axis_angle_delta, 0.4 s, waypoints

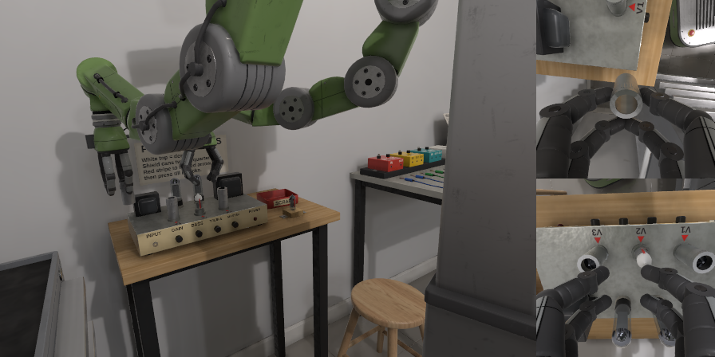R 589 -52 165, -1 -1 -100, 31 95 -1, 33, tips 18 -25 147, 18 24 147, -18 24 147, -18 -24 147. L 617 178 186, 0 -1 -100, -97 22 0, 24, tips 19 20 146, 18 -20 146, -18 -6 146, -18 5 145. Base. Camera -137 481 366, 65 -73 -23, -75 -65 -5

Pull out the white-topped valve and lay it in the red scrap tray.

right position: 1.0 2.7 -3.2; rotation: 0.71 -0.70 -0.03 0.6; thumb: 0.0 0.1 0.0; index: 0.0 -0.1 0.0; middle: 0.0 -0.1 0.0; ring: 0.0 0.1 0.0
left position: 0.0 0.2 0.1; rotation: 0.97 -0.19 0.16 0.3; gripper: 0.9; thumb: 0.0 -1.1 -0.4; index: 0.0 1.7 -0.6; middle: 0.0 1.5 -0.7; ring: 0.0 -1.5 -0.8
base: 0.0 0.0 0.0
